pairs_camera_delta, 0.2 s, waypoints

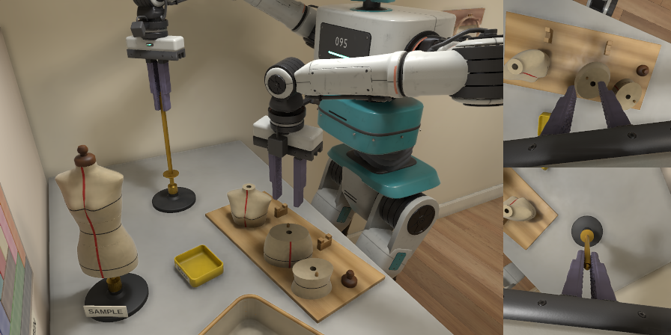R -224 -158 972, 1 88 47, -96 -13 26, 11. L 76 60 815, 6 84 54, 82 27 -50, 40. Base. Camera 604, -1 -88 -47

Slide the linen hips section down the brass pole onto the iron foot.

R: position x=+0 y=+0 z=+0 rotation rx=+0.2 ry=+0.4 rz=+0.1 grip=+11 | L: position x=-1 y=+0 z=+0 rotation rx=-0.4 ry=+0.5 rz=+0.3 | base forward=+0 left=+0 turn_left=+0.0
